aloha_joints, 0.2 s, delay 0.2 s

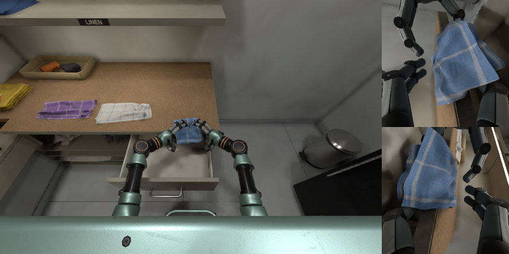R joints -4 -5 92 68 -51 -81, 542 -32 807, 63 74 -24, 16 18 97, 75, tips 0 -47 145, 12 46 147, -12 45 146. L joints -3 -4 91 69 -52 -81, 541 35 802, 61 -75 -25, -16 19 -97, 75, tips 0 47 145, 12 -46 147, -12 -46 147. Torso joints 674. Base. Head 0 55. Camera 124 0 1425, 57 0 -82, 0 -100 0
[-0.051, -0.075, 1.583, 1.212, -0.905, -1.421, 0.60, 0.000, 0.047, 0.145, 0.012, -0.046, 0.147, -0.012, -0.046, 0.147, -0.063, -0.093, 1.604, 1.190, -0.889, -1.407, 0.60, 0.000, -0.047, 0.145, 0.012, 0.046, 0.147, -0.012, 0.045, 0.146, 0.674, 0.000, 0.000, 0.000, -0.001, 0.959]

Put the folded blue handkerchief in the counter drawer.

[-0.088, -0.078, 1.632, 1.200, -0.913, -1.407, 0.60, 0.000, 0.047, 0.145, 0.012, -0.046, 0.147, -0.012, -0.046, 0.147, -0.093, -0.097, 1.643, 1.182, -0.895, -1.398, 0.60, 0.000, -0.047, 0.145, 0.012, 0.046, 0.147, -0.012, 0.046, 0.146, 0.674, 0.000, 0.000, 0.000, -0.001, 0.956]
